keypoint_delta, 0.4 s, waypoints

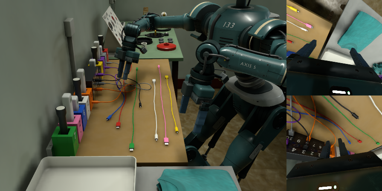R -105 514 1277, -25 94 -25, 73 1 -69, 26. L 131 458 788, -21 98 -5, 22 0 -97, 110. Base. Camera 638, -1 43 90, 100 2 0

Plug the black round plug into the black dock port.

R532531471525499460547499499 L500500500 B500500500
